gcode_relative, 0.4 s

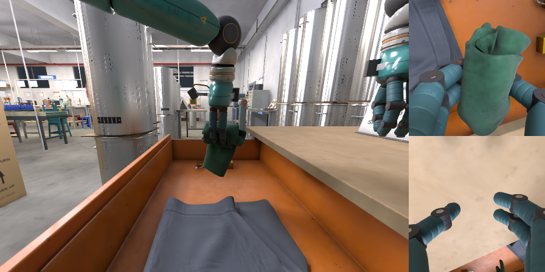R 490 -373 874, -1 -1 -100, -85 53 0, 40, tips 0 -29 145, 12 28 146, -12 28 147. L 582 -41 827, 19 0 -98, 95 -27 18, 10, tips 0 27 144, 12 -1 146, -12 0 146. Base. Head 0 12. Camera 183 0 919, 98 0 -21, 0 -100 0

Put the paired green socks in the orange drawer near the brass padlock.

T1 G91 G1 X0.0 Y0.0 Z0.0 A0.0 B0.0 C0.0 S39.3
T2 G91 G1 X7.4 Y4.8 Z-21.9 A-0.8 B2.9 C3.3 S0.3
